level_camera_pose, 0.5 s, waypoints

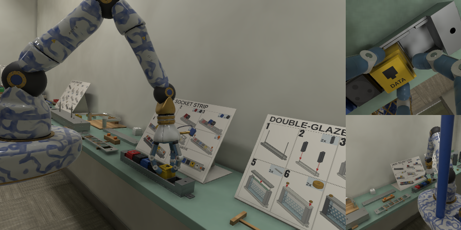R 17 283 696, 16 98 -14, -30 -8 -95, 40, tips 0 -33 147, 17 10 143, -28 16 146. Base. Camera 338, 2 15 99, 99 -10 0
R504571424516598486470492405040t500500500i500500500m500500500 B500500500

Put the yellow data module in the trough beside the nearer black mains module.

R504573424516598487470492405025t501510497i501501500m506491497
